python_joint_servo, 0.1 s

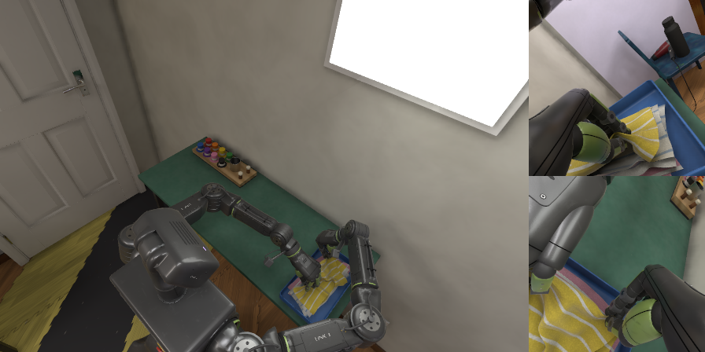R joints 84 36 -85 72 105 -75 -57, 544 -172 65, 0 -21 -98, 0 98 -21, 0, tips 15 35 123, 21 46 124, 5 45 124, -13 47 122, -28 49 109. L joints 76 9 -90 90 86 -36 -13, 399 -195 58, 1 -27 -96, -1 96 -27, 0, tips 14 -39 125, 25 -48 125, 4 -50 126, -13 -47 122, -28 -49 109. Torso joints 332. Base. Camera -64 -327 1076, 54 43 -72, 66 -75 5
right.servo_j([1.461, 0.625, -1.480, 1.258, 1.836, -1.315, -0.993])
right.gripper.move(0.000)
right.move_thumb(0.015, 0.035, 0.123)
right.move_index(0.021, 0.046, 0.124)
right.move_middle(0.005, 0.045, 0.124)
right.move_ring(-0.013, 0.047, 0.122)
right.move_little(-0.028, 0.049, 0.109)
left.servo_j([1.332, 0.149, -1.575, 1.572, 1.507, -0.622, -0.222])
left.gripper.move(0.000)
left.move_thumb(0.014, -0.039, 0.125)
left.move_index(0.025, -0.048, 0.125)
left.move_middle(0.004, -0.050, 0.126)
left.move_ring(-0.013, -0.047, 0.122)
left.move_little(-0.028, -0.049, 0.109)
torso.move(0.332)
base.move(0.000, 0.000, 0.000)

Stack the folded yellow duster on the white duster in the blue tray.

right.servo_j([1.461, 0.604, -1.496, 1.258, 1.808, -1.309, -0.971])
right.move_thumb(0.017, 0.054, 0.116)
right.move_index(0.019, 0.035, 0.120)
right.move_middle(0.005, 0.040, 0.122)
right.move_ring(-0.013, 0.048, 0.122)
left.servo_j([1.300, 0.172, -1.566, 1.581, 1.513, -0.588, -0.260])
left.move_thumb(0.017, -0.063, 0.115)
left.move_index(0.020, -0.036, 0.120)
left.move_middle(0.005, -0.044, 0.123)
left.move_ring(-0.013, -0.048, 0.122)
